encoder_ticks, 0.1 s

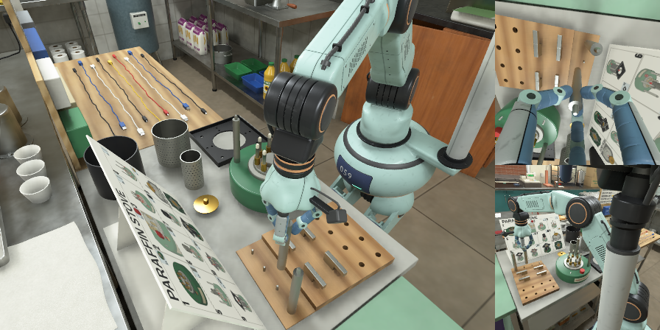R joints -22 29 67 -4 75 47, 529 214 171, 0 0 -100, 91 -41 0, 12, tips 0 -17 144, 12 6 144, -11 6 144. Torso joints 216. Base. Camera 789 478 627, -43 -64 -64, -83 56 0
1794,2377,2813,2003,2897,2585,12,0,-17,144,12,6,144,-11,6,144,216,0,0,2048

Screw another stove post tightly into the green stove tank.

1804,2304,2906,2005,2880,2307,0,0,-6,139,-1,-1,136,1,0,136,216,0,0,2048
